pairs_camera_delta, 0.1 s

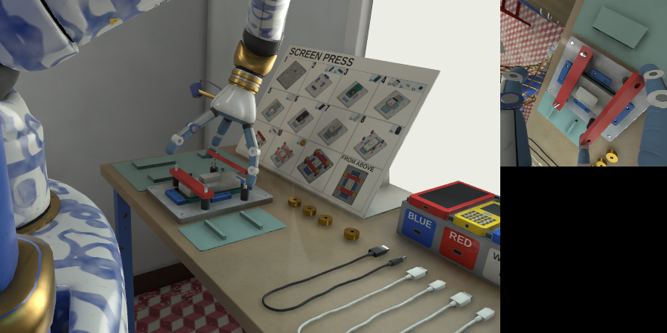R -71 -7 837, -38 92 11, 74 23 63, 142, tips 0 -92 141, 83 44 140, -72 42 144. Base. Camera 359, 6 -94 -35

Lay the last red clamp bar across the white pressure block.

position x=+0 y=-13 z=-5 rotation rx=-0.4 ry=-0.2 rz=+0.0 grip=-1 thumb thumb_x=+0 thumb_y=+0 thumb_z=+1 index index_x=-13 index_y=-4 index_z=+6 middle middle_x=+11 middle_y=-2 middle_z=+4 | base forward=+0 left=+0 turn_left=+0.0
